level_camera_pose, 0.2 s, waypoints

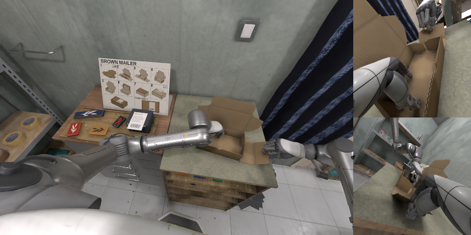R 421 638 305, -43 88 19, -80 -47 37, 0, tips 18 41 122, 19 58 124, 7 47 78, -11 44 69. L 190 654 396, 1 100 0, -90 1 -43, 40, tips 12 -13 134, 16 -91 136, 7 -47 80, -11 -44 71. Base. Head 15 50. Camera 1540, 0 77 64, 100 0 0
R605659326457588519420453537000t500500500i500500500m500500500r500500500 L547663349501600500410501457040t500500500i500500500m500500500r500500500 B500500500 E500500

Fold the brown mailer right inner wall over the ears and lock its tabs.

R605660327457588519420453537000t501509497i502491495m500500497r500500497 L547667349498600499410498457043t500502500i501497500
